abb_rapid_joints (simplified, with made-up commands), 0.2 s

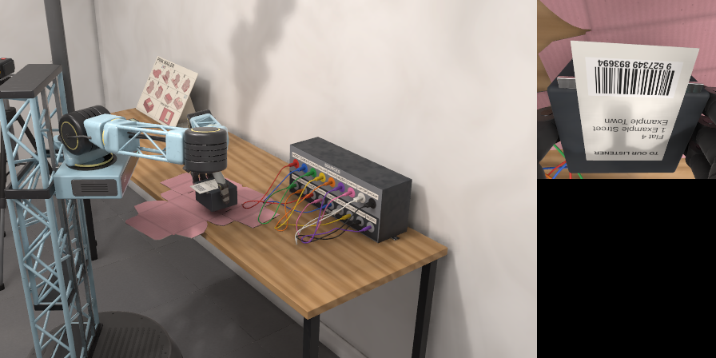R joints 42 83 81 145 -102 73 -20, 439 192 85, 13 14 -98, -58 82 4, 114, tips 0 -70 176, 30 67 179, 0 67 179, -30 67 178. Torso joints 551. Base. Camera 611 -1929 1112, 1 91 -42, 100 -1 0
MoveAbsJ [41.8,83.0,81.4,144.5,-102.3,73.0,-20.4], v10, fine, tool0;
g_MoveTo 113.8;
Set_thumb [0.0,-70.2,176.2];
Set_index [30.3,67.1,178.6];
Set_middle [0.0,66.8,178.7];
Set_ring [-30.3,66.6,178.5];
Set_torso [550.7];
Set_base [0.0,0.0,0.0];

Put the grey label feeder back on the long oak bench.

MoveAbsJ [47.7,82.3,81.6,143.9,-101.5,71.3,-26.4], v200, fine, tool0;
g_MoveTo 98.8;
Set_thumb [0.0,-34.0,175.1];
Set_index [30.3,47.1,179.2];
Set_middle [0.0,45.9,179.2];
Set_ring [-30.3,45.5,178.8];
Set_torso [553.7];
Set_base [0.1,0.0,0.0];
